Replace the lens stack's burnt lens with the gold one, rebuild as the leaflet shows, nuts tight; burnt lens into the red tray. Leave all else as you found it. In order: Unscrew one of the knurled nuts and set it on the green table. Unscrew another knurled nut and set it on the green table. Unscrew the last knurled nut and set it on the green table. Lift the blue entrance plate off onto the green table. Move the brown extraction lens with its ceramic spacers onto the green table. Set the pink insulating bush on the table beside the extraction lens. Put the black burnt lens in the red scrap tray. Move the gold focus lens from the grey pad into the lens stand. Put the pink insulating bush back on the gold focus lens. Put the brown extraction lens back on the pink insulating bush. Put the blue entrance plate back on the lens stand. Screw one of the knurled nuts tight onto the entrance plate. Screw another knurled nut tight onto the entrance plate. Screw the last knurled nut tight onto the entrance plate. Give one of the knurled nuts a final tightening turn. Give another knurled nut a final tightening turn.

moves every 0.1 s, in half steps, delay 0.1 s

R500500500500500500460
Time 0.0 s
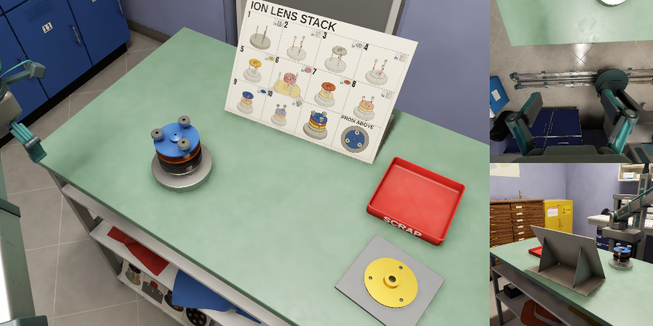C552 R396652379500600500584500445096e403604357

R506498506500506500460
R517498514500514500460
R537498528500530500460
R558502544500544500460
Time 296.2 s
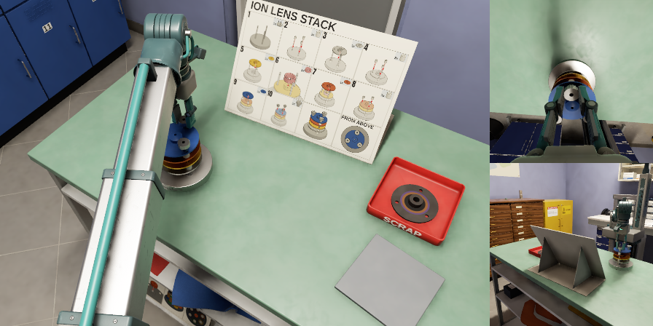C552 R464678422500600500585500448024e462626397

R500500500500654500500
R500500500500652500500
R500500500500652500500
R500500500500652500500
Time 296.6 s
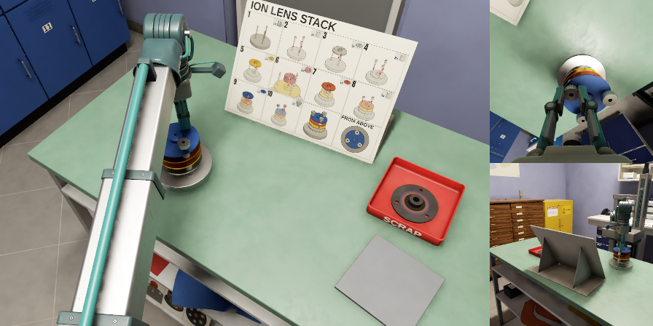C552 R464678422500600500518500402024e462626397

R500500500500652500500
R500500500500654500500
R500500500500654500500
R500500500500654500500
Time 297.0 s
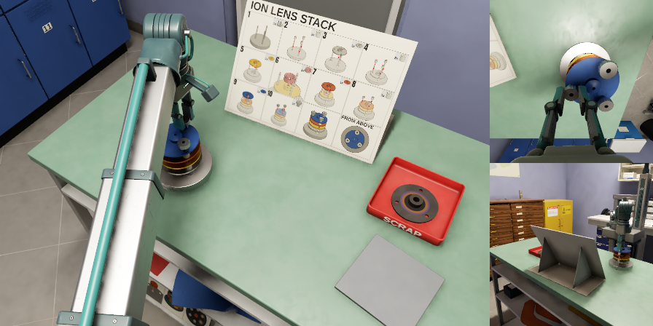C552 R464678422500600500439500421024e462626397

R500500500500628500500
R500500500500582500500
R500500500501540501500
hold
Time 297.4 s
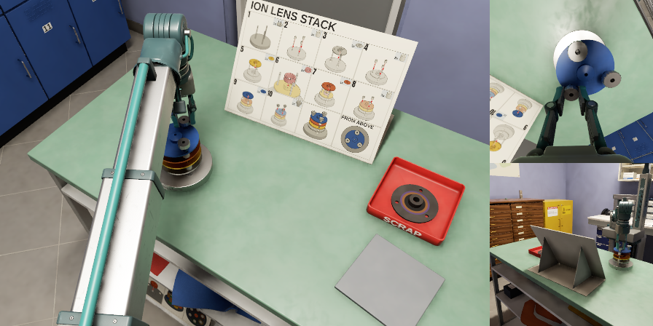C552 R464678422500600500402500481024e462626398

hold
hold
R500500500500500500510
hold
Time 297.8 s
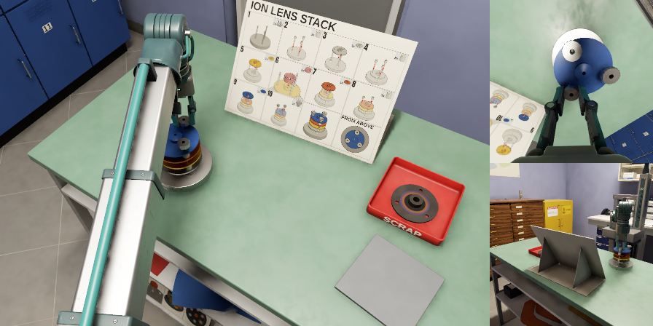C552 R464678422500600500401500487024e462626397

hold
hold
hold
hold
R500500500500456500500
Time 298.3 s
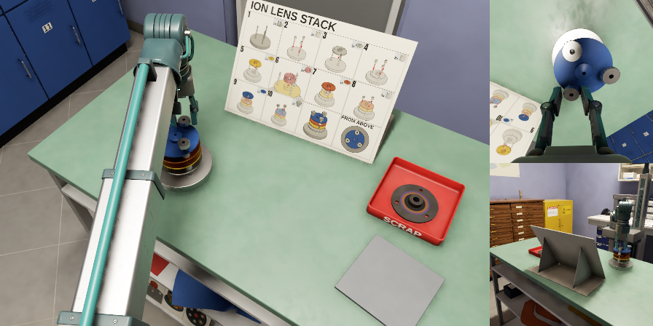C552 R464678422500600500401500487034e462626397

R500500500500414500500
R500500500500378500500
R500500500500364500500
R500500500500358500500
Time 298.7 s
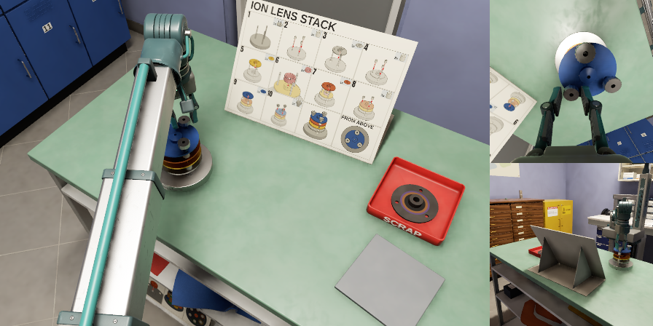C552 R464678422500600500411500454034e462626397

R500500500500358500500
R500500500500358500500
R500500500500358500500
R500500500500356500500
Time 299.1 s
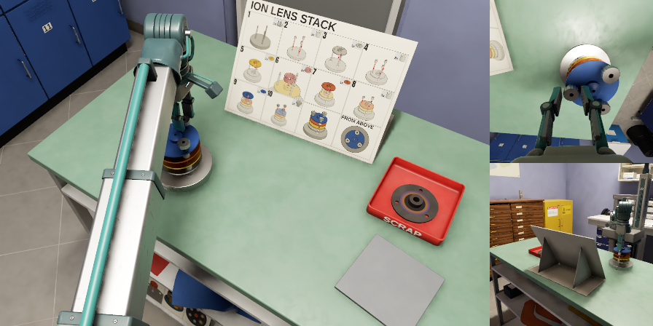C552 R464678422500600500469500405034e462626397

R500500500500356500500
R500500500500356500500
R500500500500358500500
R500500500500358500500
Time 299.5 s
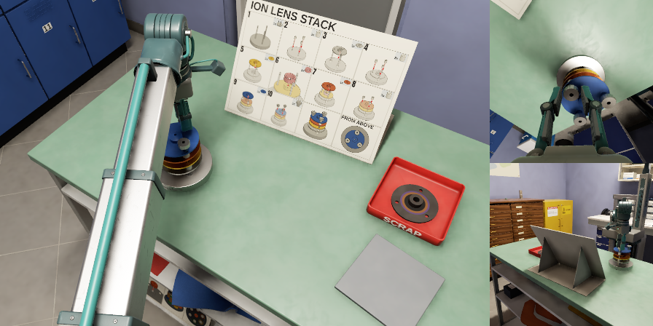C552 R464678422500600500546500411034e462626397

R500500500500358500500
R500500500500356500500
R500500500500356500500
R500500500500356500500
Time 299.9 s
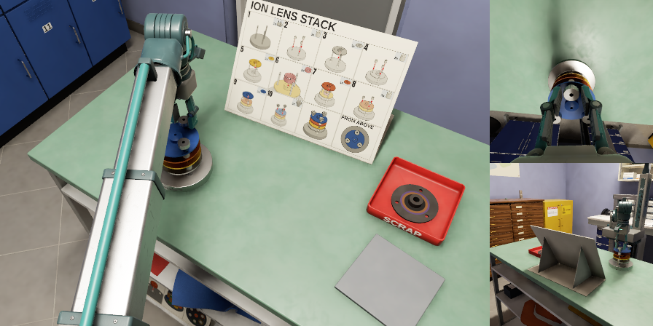C552 R464678422500600500595500469034e462626397

R500500500500358500500
R500500500500358500500
R500500500500358500500
R500500500500356500500
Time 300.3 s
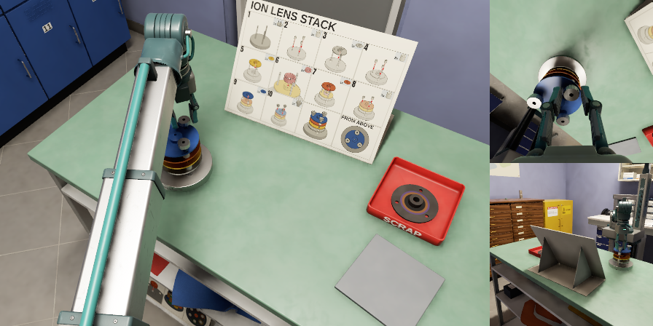C552 R464678422500600500589500545034e462626398

R500500500500356500500
R500500500500356500500
R500500500500358500500
R500500500500358500500
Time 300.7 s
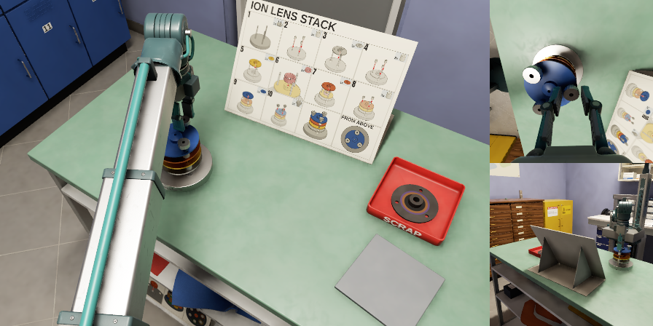C552 R464678422500600500531500595034e462626398

R500500500500364500500
R500498500501400501500
R500498500501442501500
hold
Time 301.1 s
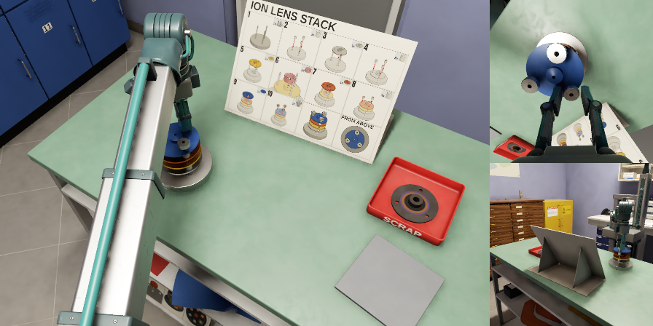C552 R464678422500600500459500591034e462626398

R500500500500494500466
hold
hold
hold
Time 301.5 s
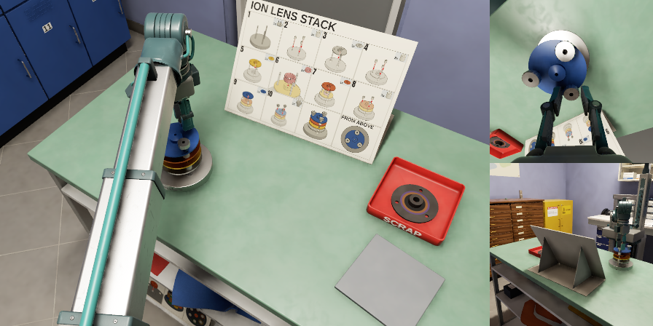C552 R464678422500600500450500587031e462626398

hold
hold
hold
hold
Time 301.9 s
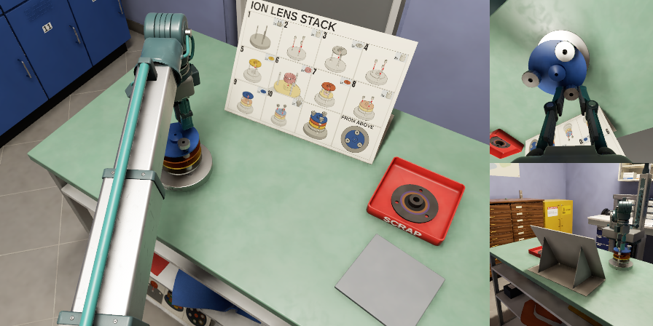C552 R464678422500600500451500587025e462626398

R500500500500540500500
R500500500500582500500
R500500500500616500500
R500500500500628500500
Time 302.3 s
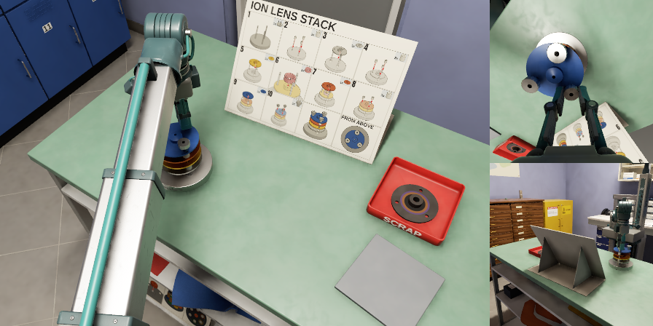C552 R464678422500600500473500596025e462626398

R500500500500632500500
R500500500500634500500
R500500500500634500500
R500500500500634500500
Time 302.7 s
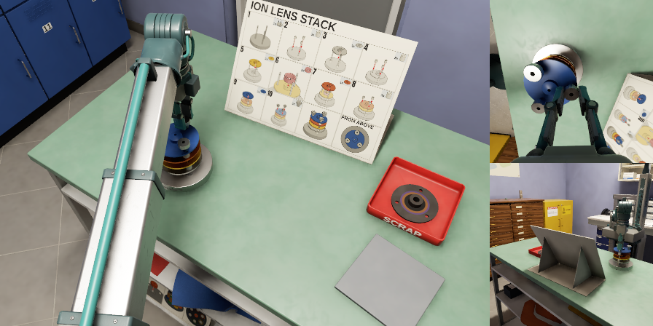C552 R464678422500600500543500590025e462626397

R500500500500634500500
R500500500500634500500
R500500500500636500500
R500500500500636500500
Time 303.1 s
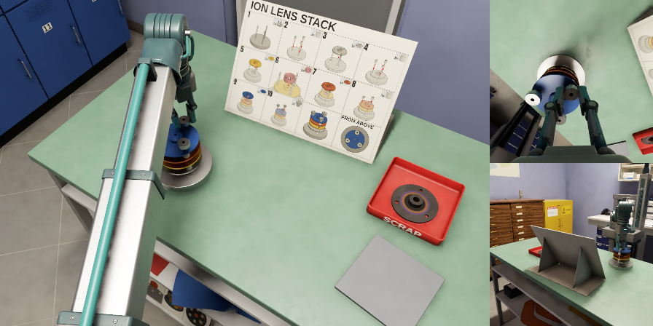C552 R464678422500600500593500538025e462626397

R500500500500636500500
R500500500500634500500
R500500500500634500500
R500500500500632500500
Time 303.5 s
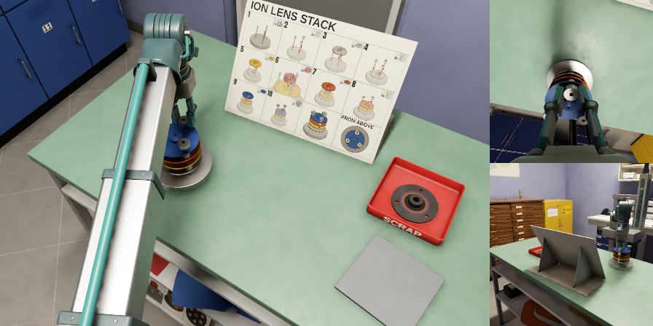C552 R464678422500600500594500466025e462626397

R500500500500612500500
R500500500500586500500
R500500500500552500500
R500500500500528500500
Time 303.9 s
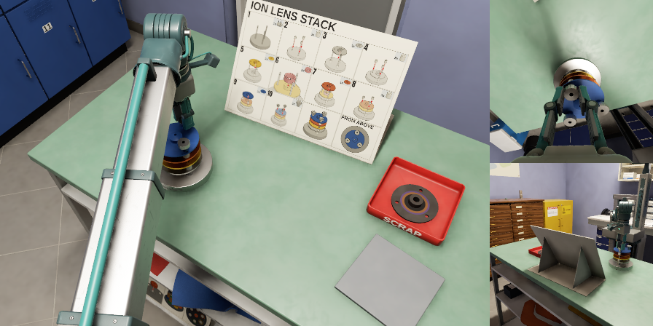C552 R464678422500600500560500420025e462626397

hold
hold
hold
hold
R500500500500540500500
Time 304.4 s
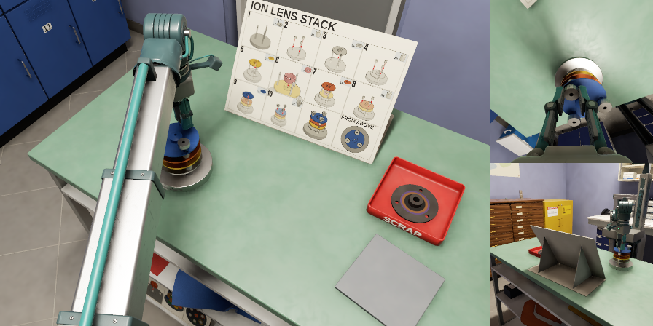C552 R464678422500600500553500415024e462626397

R500500500500580500500
R500500500500614500500
R500500500500626500500
R500500500500632500500
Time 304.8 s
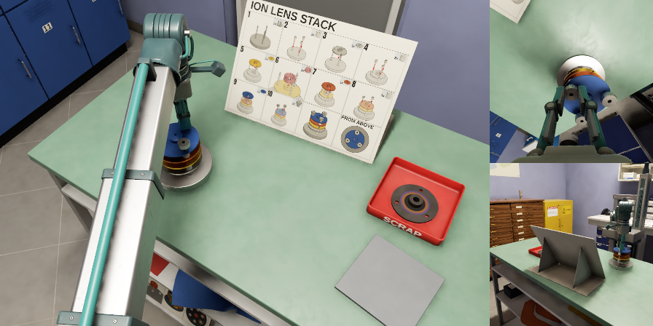C552 R464678422500600500524500403024e462626397

R500500500500630500500
R500500500500608500500
R500500500500582500500
R500500500500562500500
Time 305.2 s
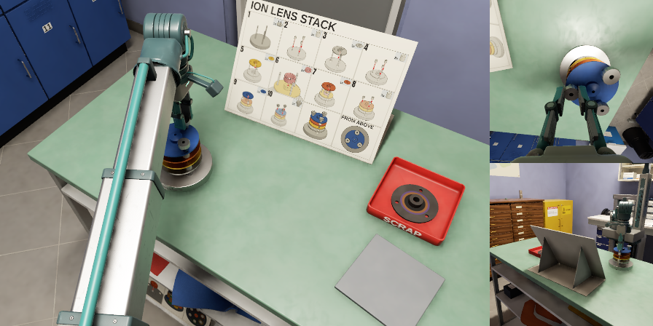C552 R464678422500600500458500409024e462626398

R500500500500552500500
R500500500500498500500
hold
hold
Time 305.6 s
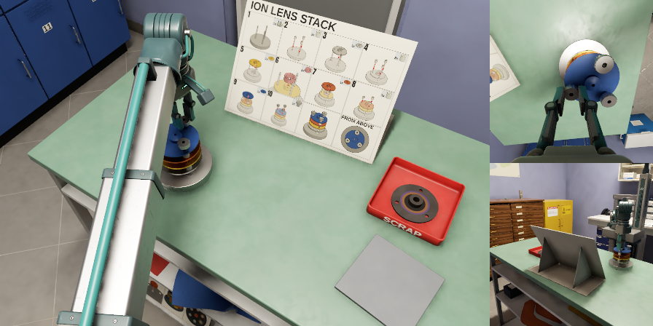C552 R464678422500600500436500423024e462626398

hold
hold
R500500500500496500512
hold
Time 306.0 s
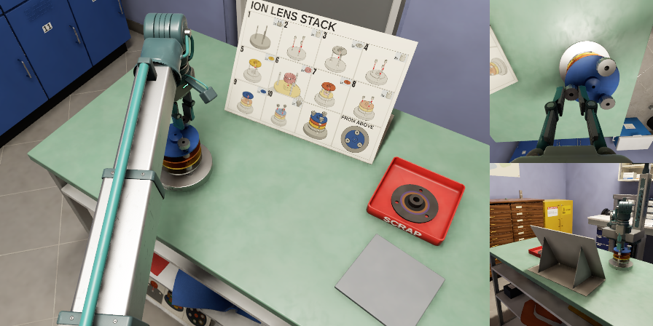C552 R464678422500600500442500419024e462626398

hold
hold
hold
hold
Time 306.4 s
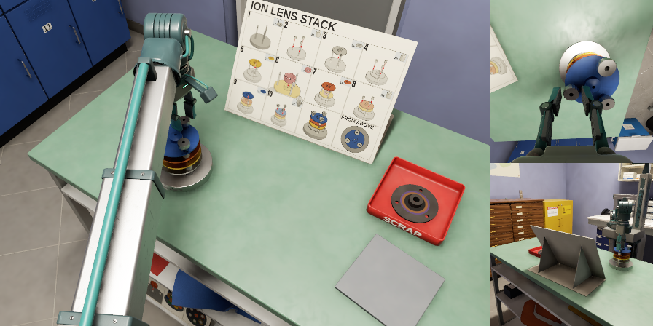C552 R464678422500600500443500418036e462626398

R500496500500480500500
R500492500500458500500
R500486500500426500500
R500480500500402500500
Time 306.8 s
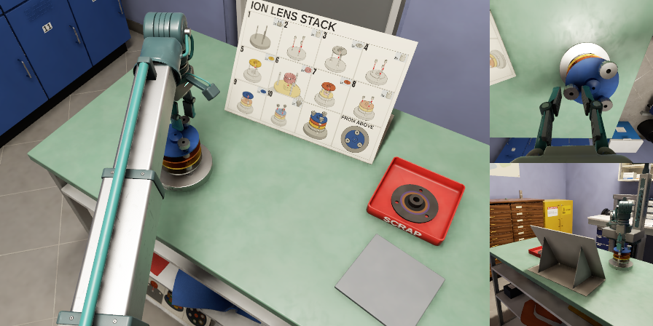C552 R464678422500600500454500411036e462626398

R499478499500382500500
R494478497500370500500
R490482493500364500500
R484486490499362501500
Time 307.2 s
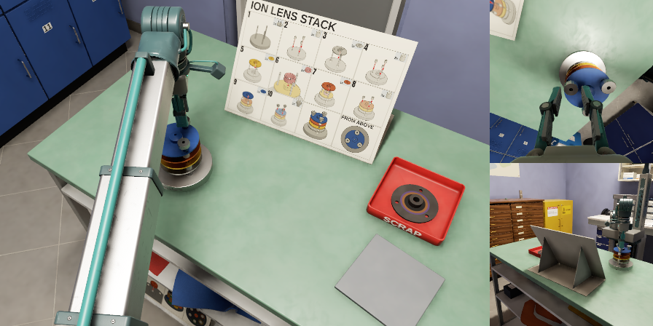C552 R464674422500600500515500401036e462623397

R482488487499362501500
R480490486500360500500
R479492484500360500500
R479494484500360500500
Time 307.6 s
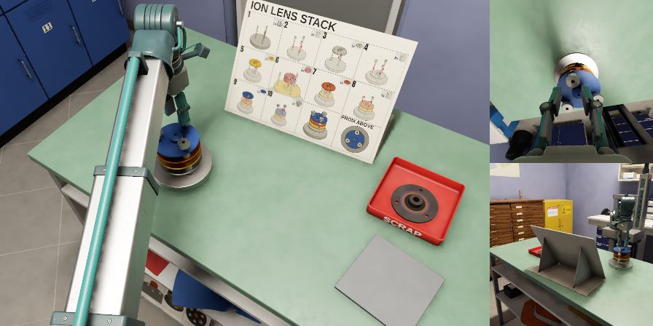C552 R461672420500600500579500439036e460621396

R477496486500362500500
R477498486500362500500
R477498486500362500500
R479498484500362500500
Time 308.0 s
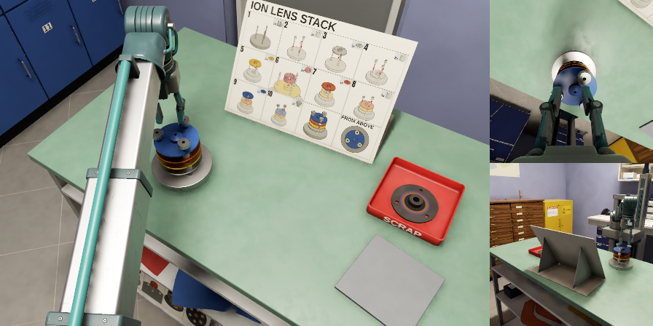C552 R457672417500600500599500511036e457621393

R479498484500362500500
R479500484500360500500
R477502486500360500500
R477504486500362500500
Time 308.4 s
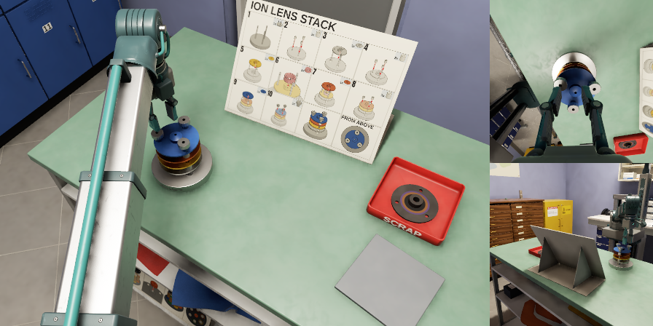C552 R454671415500600500564500577036e454620391

R479506487500366500500
R480506486500374500500
R486508489500394500500
R490508493500420500500
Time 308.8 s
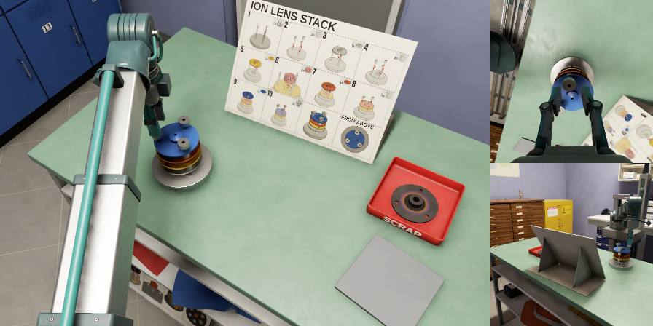C552 R451672413500600500497500600036e451621389

R497506497500452500500
R499504499500476500500
R500500500
hold
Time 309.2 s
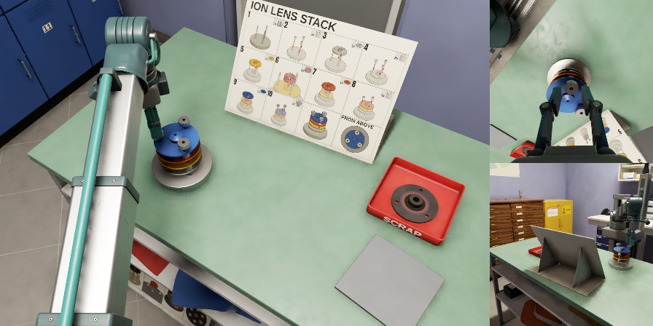C552 R450673412500600500470500595036e450622388

hold
R500500500
R500506500
R500518500
R500528500
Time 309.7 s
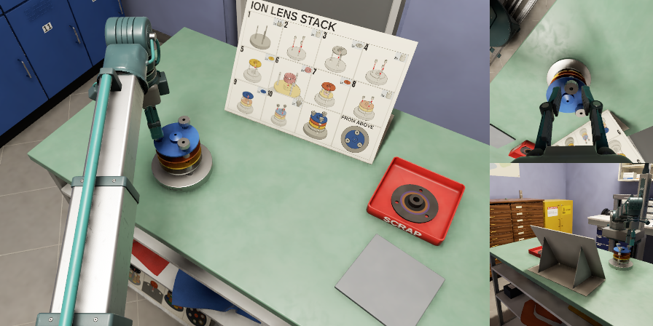C552 R450673412500600500469500595036e450622388

R500530500
R500524500500502500464
hold
R500506500500504500500
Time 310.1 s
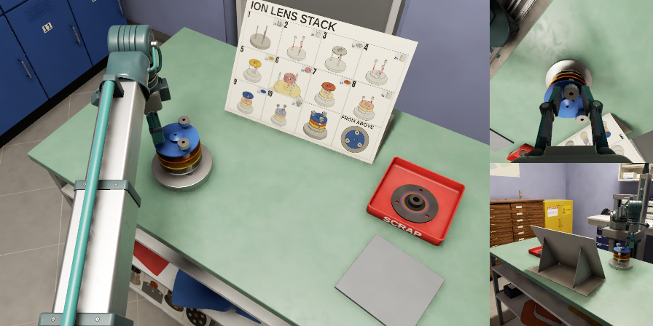C552 R450678412500600500470500595035e450626388

hold
hold
hold
hold
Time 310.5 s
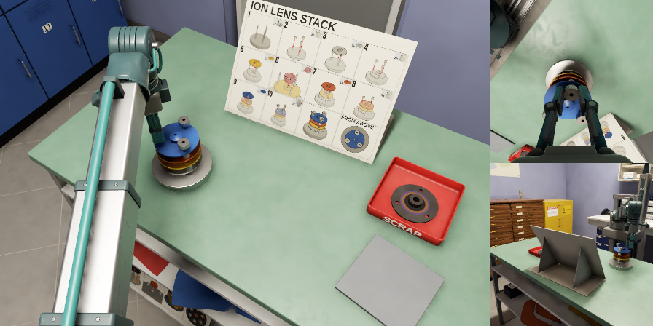C552 R450678412500600500471500596025e450626388

hold
R500500500500546500500
R500500500500594500500
R500500500500632500500
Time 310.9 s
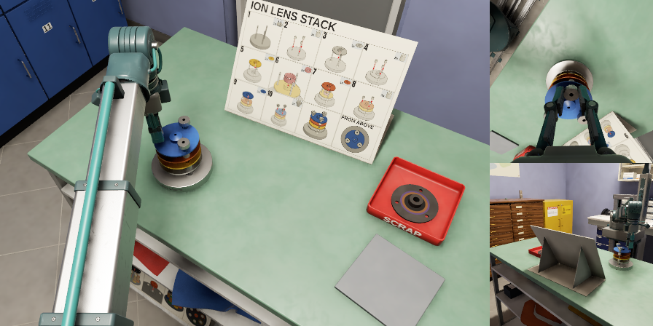C552 R450678412500600500481500598025e450626388

R500500500500646500500
R500500500500650500500
R500500500500652500500
R500500500500654500500
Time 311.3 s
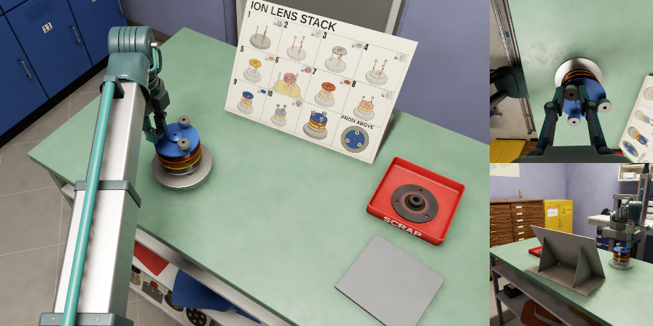C552 R450678412500600500556500583025e450626388

R500500500500654500500
R500500500500654500500
R500500500500654500500
R500500500500654500500
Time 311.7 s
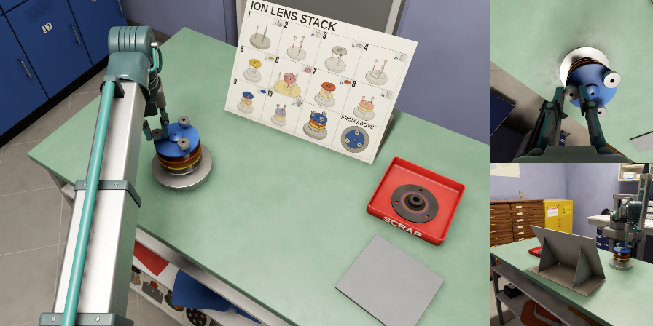C552 R450678412500600500599500514025e450627388

R500500500500656500500
R500500500500656500500
R500500500500650500500
R500500500500624500500
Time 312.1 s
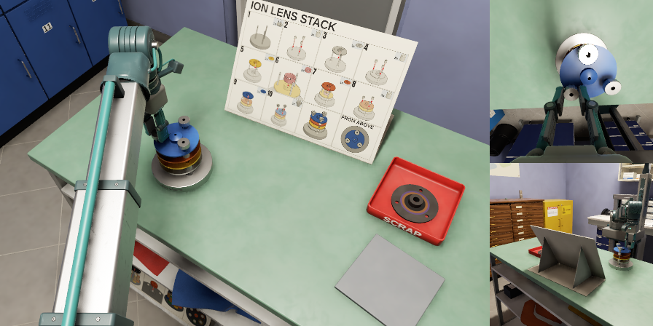C552 R450678412500600500577500436025e450627388

R500500500500594500500
R500500500500570500500
R500500500500556500500
R500500500500552500500
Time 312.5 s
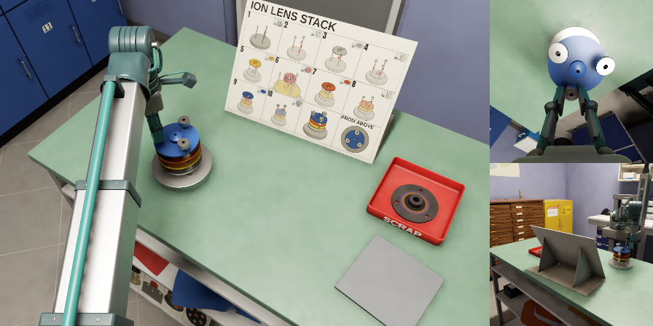C552 R450678412500600500534500406024e450627388

R500500500500552500500
R500500500500554500500
R500500500500552500500
R500500500500540500500
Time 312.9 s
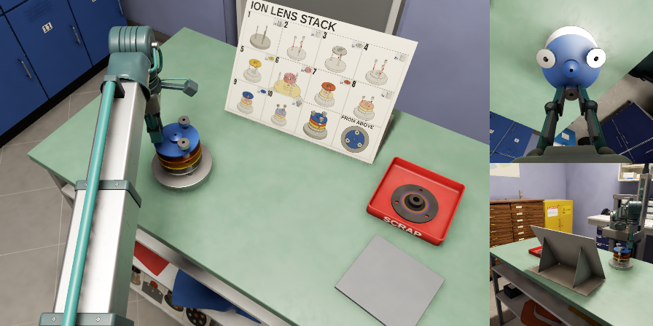C552 R450678412500600500507500400024e450627388

hold
hold
hold
hold
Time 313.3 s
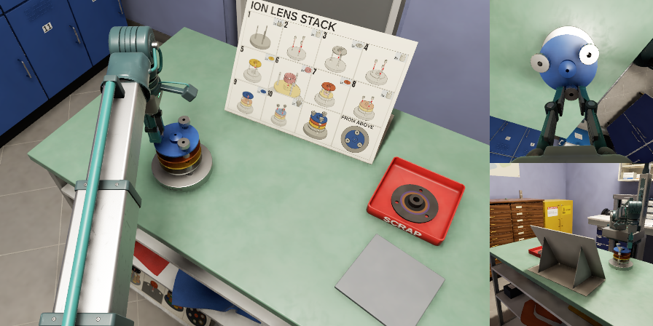C552 R450678412500600500494500400024e450627388

hold
R500500500500502500513
hold
hold
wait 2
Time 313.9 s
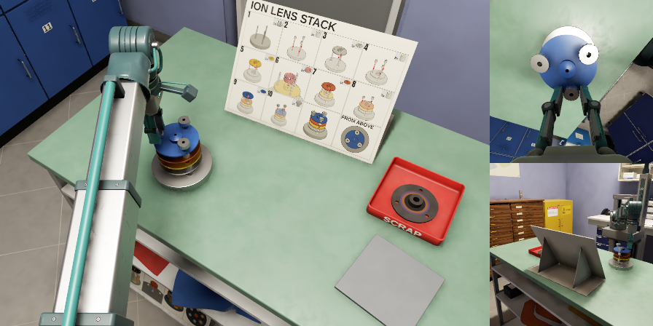C552 R450678412500600500494500400036e450627388

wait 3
R500496500500482500500
R500492500500462500500
R500486500500430500500
R500480500500406500500
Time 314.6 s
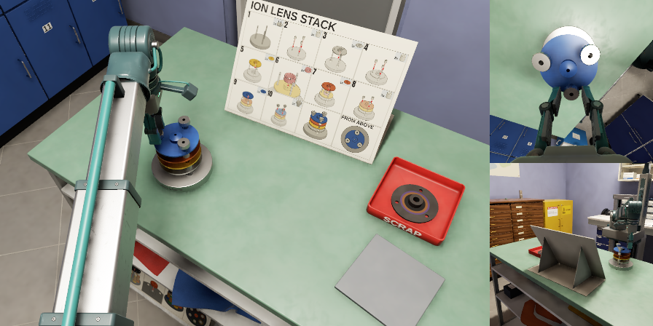C552 R450678412500600500501500400037e450626388

R504476499500386500500
R507476496500376500500
R516480493500370500500
R520484492500368500500
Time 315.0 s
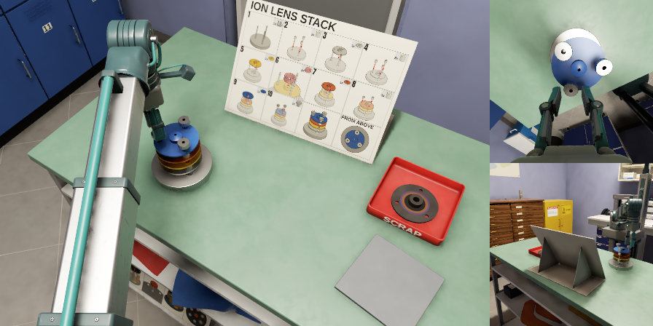C552 R450674412500600500554500416037e450623388

R523488489500366500500
R524492487500366500500
R526494486500366500500
R527496487500366500500
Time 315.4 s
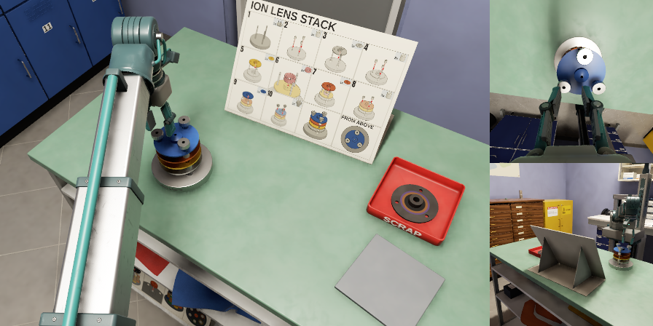C552 R454672410500600500596500473037e453621386

R527498487500366500500
R527498487500366500500
R527498487500366500500
R527500487500368500500
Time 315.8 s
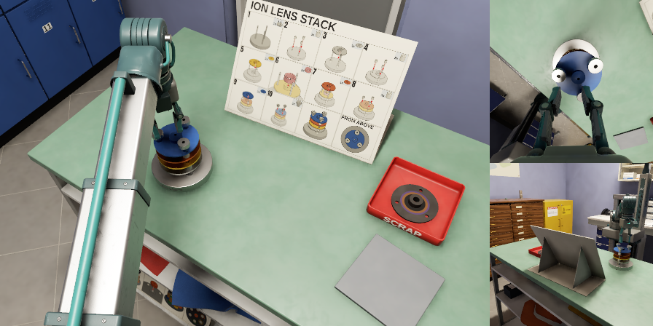C552 R458672408500600500590500545037e457621384

R527500487500368500500
R525502489500368500500
R524504487500372500500
R523506489500380500500
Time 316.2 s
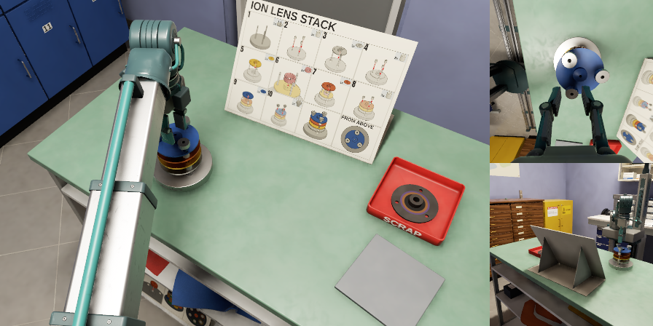C552 R462672406500600500537500593037e461621382

R517508492500400500500
R511508494501424499500
R506508497501454499500
hold
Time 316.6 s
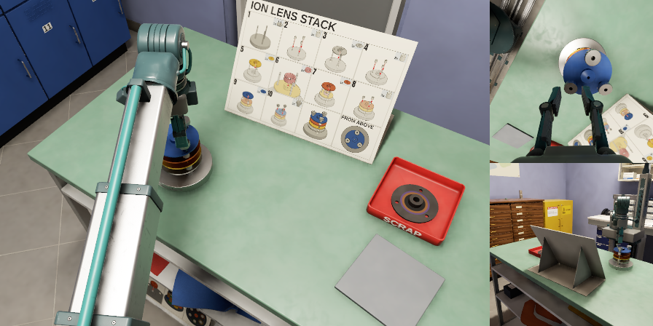C552 R465673405500600500480500598037e463622381

hold
R500500500
hold
hold
R500512500
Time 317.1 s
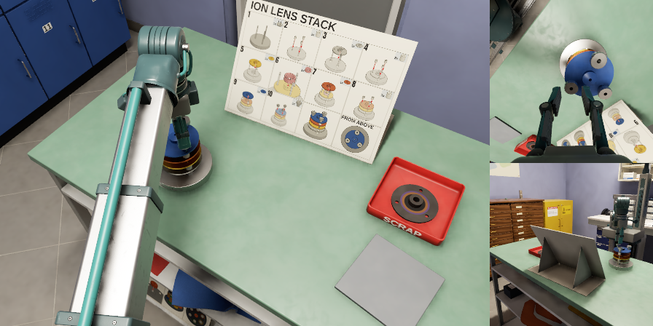C552 R466673405500600500470500595037e463622380

R500522500
R500530500
R500526500
R500518500
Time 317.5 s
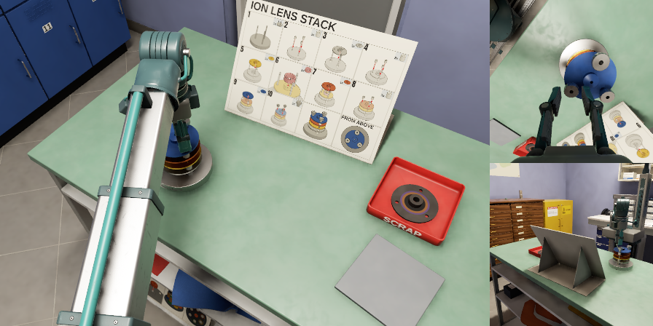C552 R466676405500600500470500595037e463625380

hold
hold
R500502500500500500463
R500500500
